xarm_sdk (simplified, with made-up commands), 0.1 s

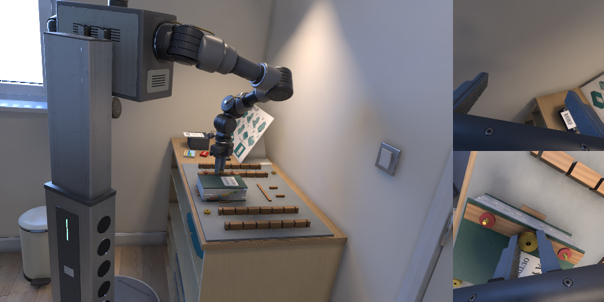R 370 -287 92, 0 0 -100, 98 -18 0, 24. L 585 342 434, 85 20 -49, 24 -97 2, 110. Base. Camera -857 -837 652, 87 37 -33, 43 -89 12
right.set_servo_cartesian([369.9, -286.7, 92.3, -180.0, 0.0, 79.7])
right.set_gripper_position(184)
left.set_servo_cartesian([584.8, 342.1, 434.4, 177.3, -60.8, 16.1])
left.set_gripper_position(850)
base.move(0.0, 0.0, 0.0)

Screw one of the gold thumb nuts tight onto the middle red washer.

right.set_servo_cartesian([370.0, -286.7, 92.2, -180.0, -0.1, 50.4])
right.set_gripper_position(0)
left.set_servo_cartesian([584.5, 342.0, 434.7, 177.3, -60.8, 16.1])
